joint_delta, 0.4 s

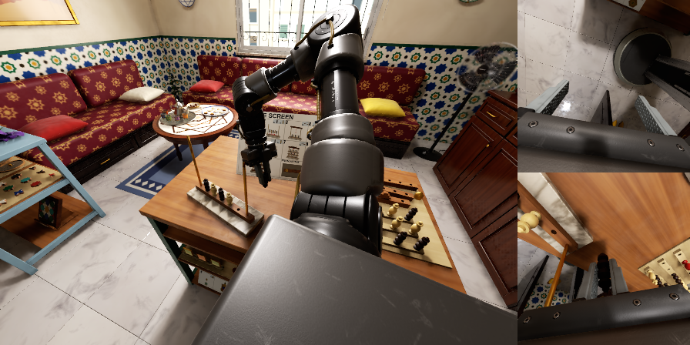R joints -22 122 0 117 -65 34 -31, 300 -510 938, -31 15 -94, -42 -91 0, 19. L joints 140 8 -123 129 -41 25 130, 377 87 1009, 0 0 -100, -97 -22 0, 110. Torso joints 667. Base. Head -62 40. Camera 91 -76 1373, 36 -68 -64, -88 -47 0

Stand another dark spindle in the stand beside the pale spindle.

R308567649455591497605481 L501501501502500500502500 B500500500 E500500
